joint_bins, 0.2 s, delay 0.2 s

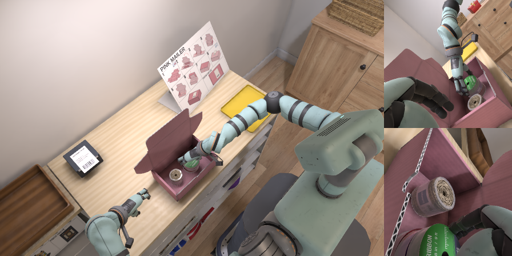R joints 73 24 -78 92 57 -65 48, 484 78 57, 22 -13 -97, 50 86 0, 71, tips 13 -4 104, 17 81 106, 4 79 105. L joints 20 74 -2 94 150 -94 -36, 432 363 203, 7 -25 -97, -24 93 -26, 47, tips 13 -10 105, 18 -69 105, 4 -70 105. Torso joints 272. Base. Camera 102 430 1131, 39 -37 -84, -71 -70 -2

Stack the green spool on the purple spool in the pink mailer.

128 129 128 129 128 127 128 178 128 118 128 128 131 128 127 131 129 128 128 128 128 128 128 128 152 128 128 128 128 128 128 128 128 128 128 128 128 128
